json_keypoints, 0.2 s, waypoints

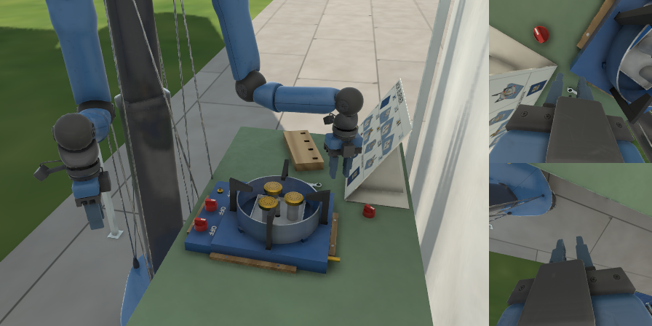R 328 -322 182, 0 0 -100, 94 -35 1, 24. L 466 336 123, -1 0 -100, -46 -89 0, 30. Base. Camera 1119 -468 768, -70 50 -52, 59 81 -1
{"right": {"points": [327.4, -321.6, 301.6, 307.5, -314.3, 181.5, 348.6, -329.5, 181.7]}, "left": {"points": [467.1, 336.5, 243.0, 455.0, 314.2, 123.1, 477.8, 358.4, 122.9]}, "base": [0.0, 0.0, 0.000]}

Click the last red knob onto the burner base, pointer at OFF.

{"left": {"points": [519.5, 359.7, 228.1, 512.5, 335.3, 108.2, 525.0, 383.5, 108.0]}, "base": [0.1, -0.2, 0.000]}
